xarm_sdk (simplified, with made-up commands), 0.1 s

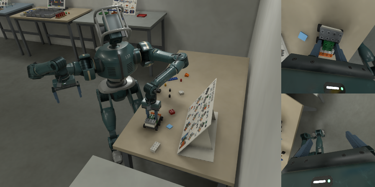R 370 -361 306, 0 0 -100, 0 -100 0, 110. L 462 82 76, 0 1 -100, -69 -73 -1, 42. Base. Camera 1444 -289 996, -78 25 -58, 35 93 -7
right.set_servo_cartesian([369.6, -361.0, 305.6, -180.0, 0.0, 0.0])
right.set_gripper_position(850)
left.set_servo_cartesian([461.9, 82.0, 76.0, -179.6, 0.2, -43.5])
left.set_gripper_position(328)
base.move(0.0, 0.0, 0.0)

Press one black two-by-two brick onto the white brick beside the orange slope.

right.set_servo_cartesian([369.5, -361.0, 305.6, -180.0, 0.0, 0.0])
left.set_servo_cartesian([461.9, 81.9, 77.6, -179.6, 0.3, -43.5])
left.set_gripper_position(337)
